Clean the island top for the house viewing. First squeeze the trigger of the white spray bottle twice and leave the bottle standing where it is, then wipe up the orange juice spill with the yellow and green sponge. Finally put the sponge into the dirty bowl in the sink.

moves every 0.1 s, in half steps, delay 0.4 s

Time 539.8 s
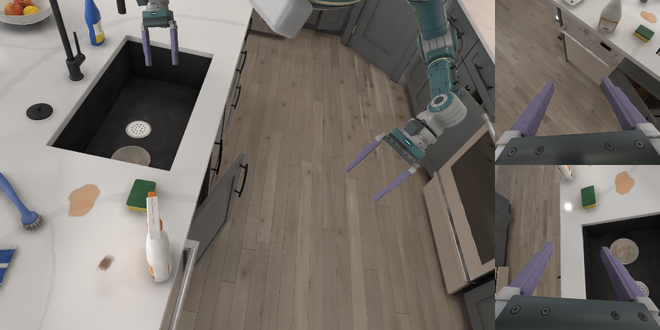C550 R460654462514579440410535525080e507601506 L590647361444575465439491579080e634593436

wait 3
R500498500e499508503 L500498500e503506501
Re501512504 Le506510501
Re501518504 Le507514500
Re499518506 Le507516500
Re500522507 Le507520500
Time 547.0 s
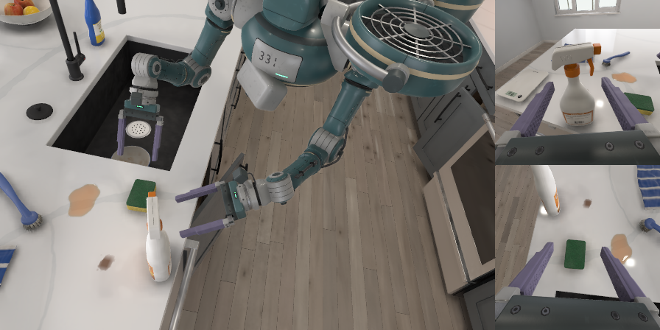C550 R454680393494580440401500510080e485660468 L487669345407531478477500597080e578656400

L479508497
L462512494
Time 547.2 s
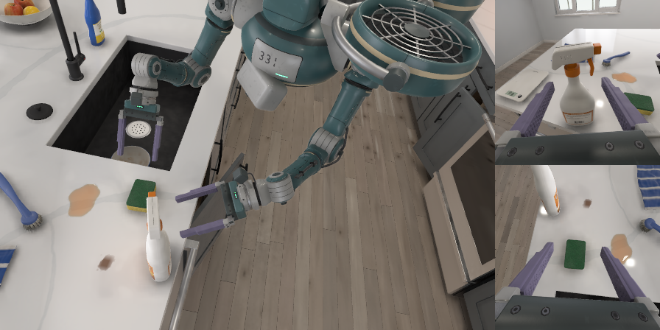C550 R454680393494580440401500510080e485660468 L487669345408531478476500597080e578656400

L451514491500498500500
L445518486
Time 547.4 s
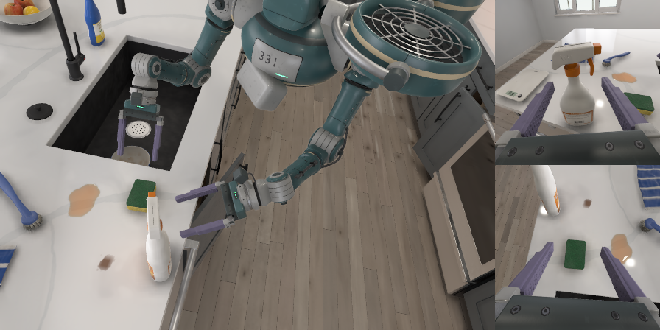C550 R454680393494580440401500510080e485660468 L487669345408531478476500597080e579656400

L446518483
L450518482
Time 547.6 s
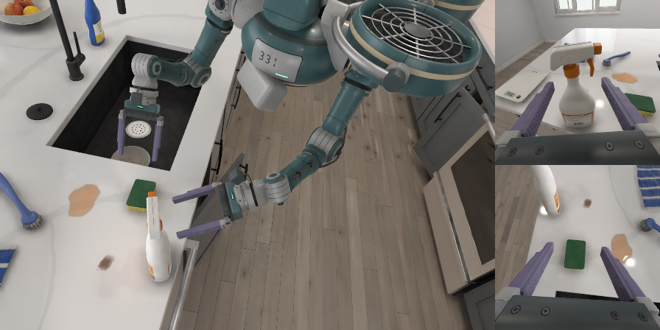C550 R454680393494580440401500510080e485660468 L485670344408531478476500597080e577656400

L458514487
L472512490
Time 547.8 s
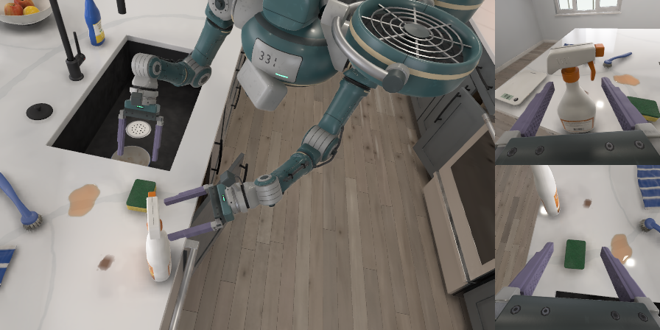C550 R454680393494580440401500510080e485660468 L479672343408531477476500597080e573654399

L481508493
hold
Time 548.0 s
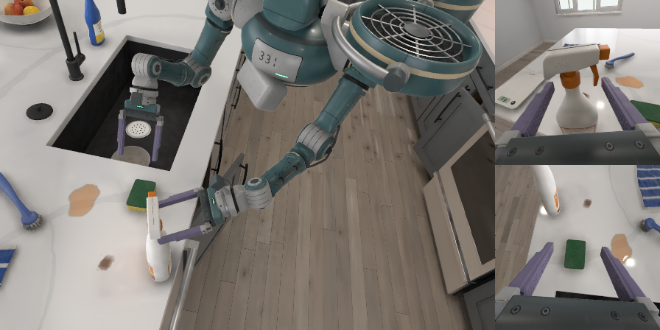C550 R454680393494580440401500510080e485660469 L474673342408531477476500597080e568650396

hold
hold
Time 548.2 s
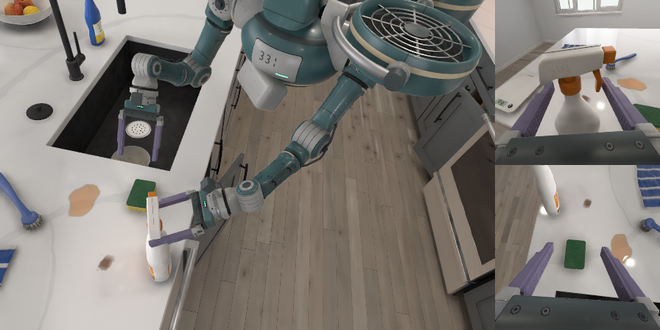C550 R454680393494580440401500510080e485660469 L470675340408531477476500597080e564646394

L500502500500500500466
hold
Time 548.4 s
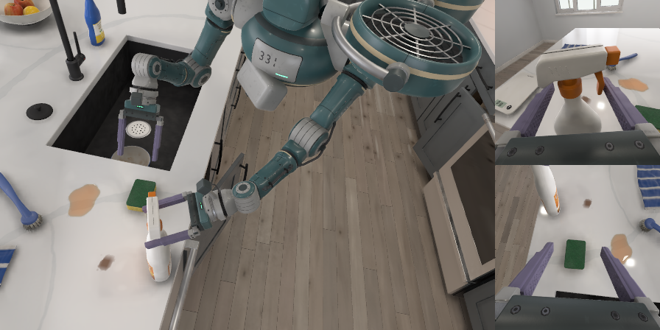C550 R454680393494580440401500510080e485660469 L469676340408531477476500597080e561643393

L500500500
hold
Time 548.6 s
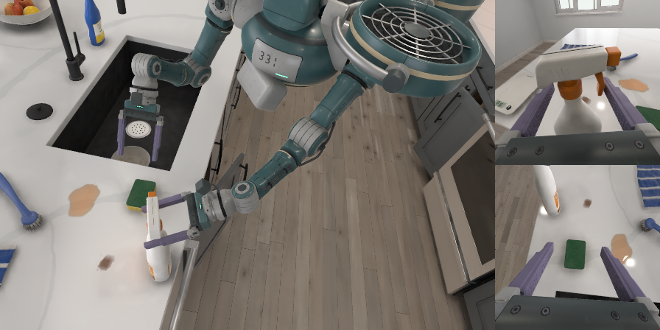C550 R454680393494580440401500510080e485660468 L468675340408531477476500597080e561643392

hold
hold
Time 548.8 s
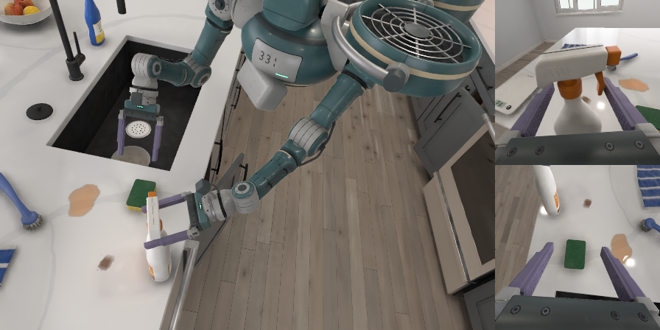C550 R454680393494580440401500510080e485660468 L468676340408531477476500597080e561643392

hold
hold
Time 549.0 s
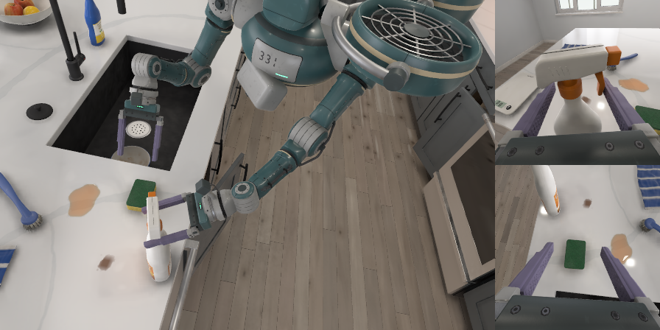C550 R454680393494580440401500510080e485660468 L468675340408531477476500597072e561643392

hold
hold
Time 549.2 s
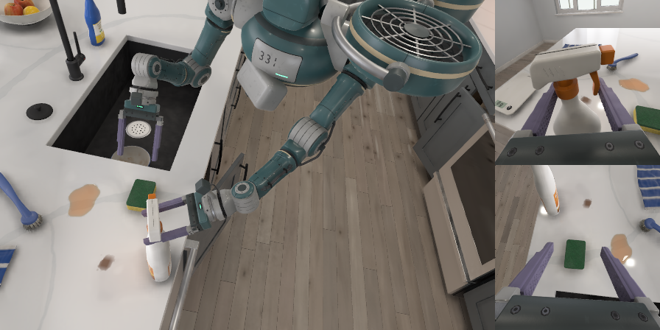C550 R454680393494580440401500510080e485660468 L469675339408531476475501597057e561643392

L501502502503500501521
hold
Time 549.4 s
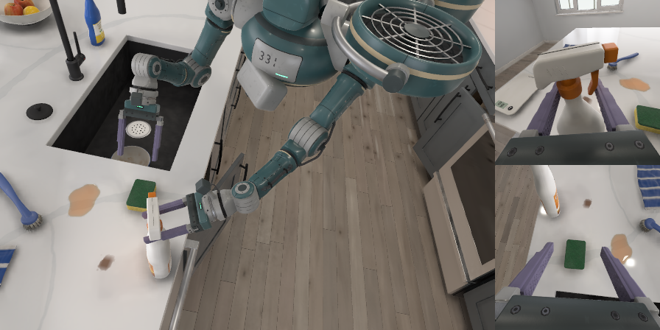C550 R454680393494580440401500510080e485660468 L468675339408531476476501597052e561643392

hold
L502502499
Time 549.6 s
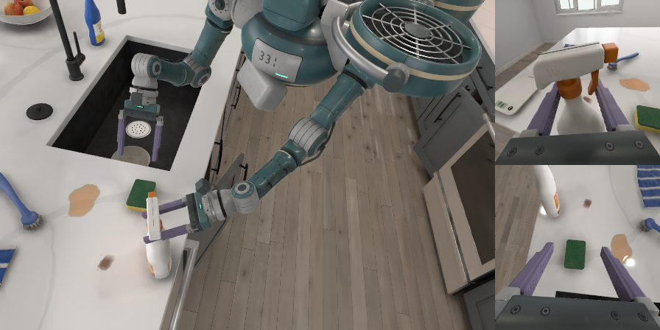C550 R454680393494580440401500510080e485660468 L468675340408531476476501597052e561643393

hold
hold
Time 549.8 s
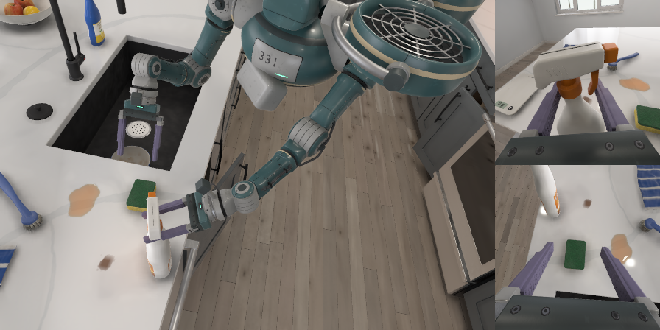C550 R454680393494580440401500510080e485660468 L468675340408530476476501597053e561643393

L499498498500500500473
hold
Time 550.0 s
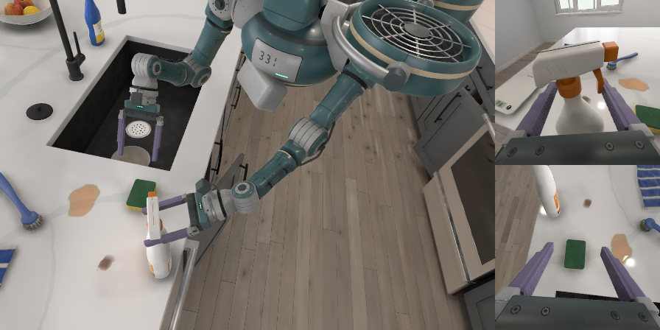C550 R454680393494580440401500510080e485660468 L469676340408531477476500597073e561643393

hold
hold
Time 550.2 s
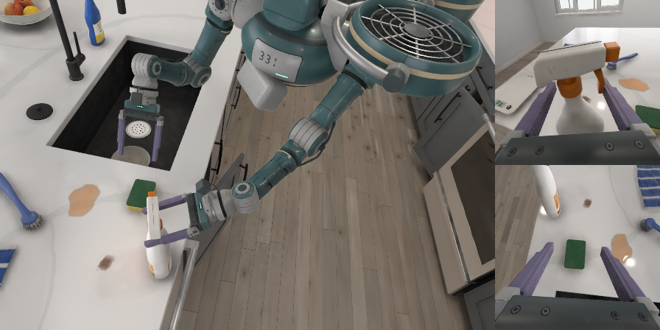C550 R454680393494580440401500510080e485660468 L469676340408531477476500597073e561643393

hold
hold
